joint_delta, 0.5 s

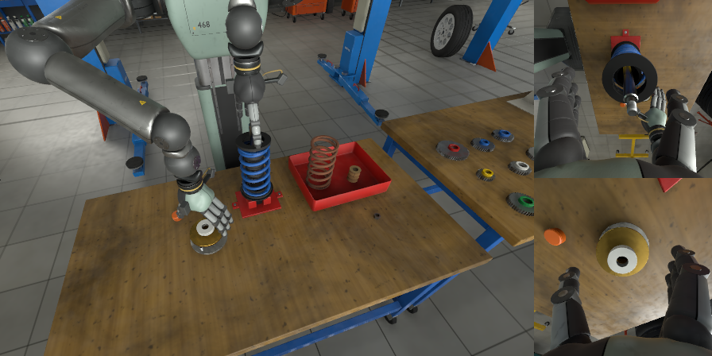R joints 84 31 -109 87 -67 -5 90, 540 -188 95, 0 0 -100, 56 83 0, 126, tips 0 -76 145, 23 74 147, 0 74 147, -23 74 147. L joints 126 6 -120 113 -53 24 9, 434 1 311, 0 1 -100, 100 -9 0, 126, tips 0 76 145, 23 -74 147, 0 -74 146, -23 -74 147. Torso joints 770. Base. Camera 990 -126 686, -67 20 -72, 30 95 -2

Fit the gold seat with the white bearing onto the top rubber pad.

R501500500501500500501500t500501500i500500500m500499500r500500500 L472482469499529462452499t500500500i500500500m500501500r500500500 B500500500
